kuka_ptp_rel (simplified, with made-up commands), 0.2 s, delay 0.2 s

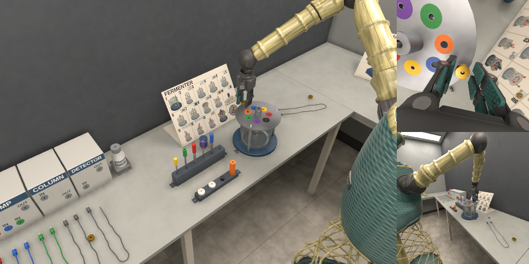R joints 147 56 8 110 -69 -54 135, 637 -507 200, 0 0 -100, 94 -33 0, 36. Torso joints 724. Base. Camera 426 694 1112, 26 -68 -68, -94 -33 -3

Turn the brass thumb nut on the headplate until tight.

PTP_REL {A1 -0.96, A2 1.97, A3 2.43, A4 -0.08, A5 -1.76, A6 -2.28, A7 -21.83}
